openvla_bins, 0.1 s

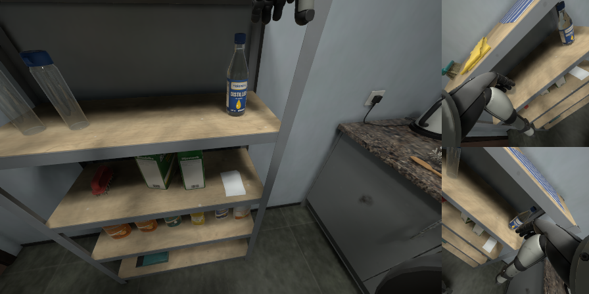R 56 -136 161, 0 78 62, -16 -61 77, 81, tips 13 -10 103, 18 89 104, 3 90 105, -11 90 102, -24 88 86. L -263 -132 127, 0 78 62, 16 62 -77, 81, tips 13 10 103, 18 -89 104, 3 -89 105, -11 -90 102, -24 -88 86. Camera 1413, 0 -78 -62

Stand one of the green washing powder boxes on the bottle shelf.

128 128 128 128 128 128 255 128 128 128 128 128 128 128 128 128 128 128 128 128 128 128 128 128 128 128 128 128 228 146 110 123 129 121 124 128 121 126 128 124 126 127 126 127
